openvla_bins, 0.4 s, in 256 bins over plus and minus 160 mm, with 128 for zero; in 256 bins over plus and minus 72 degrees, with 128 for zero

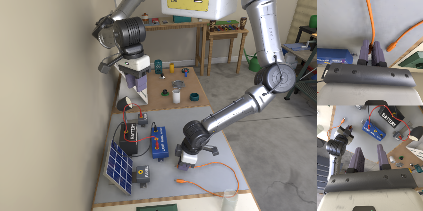R -72 -69 693, 6 82 57, -75 -34 57, 32. L 97 235 821, -19 78 59, -12 58 -81, 11. Base. Camera 697, -6 -82 -57

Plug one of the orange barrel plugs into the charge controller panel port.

128 128 128 128 128 128 88 110 83 126 155 96 113 0 128 128 128
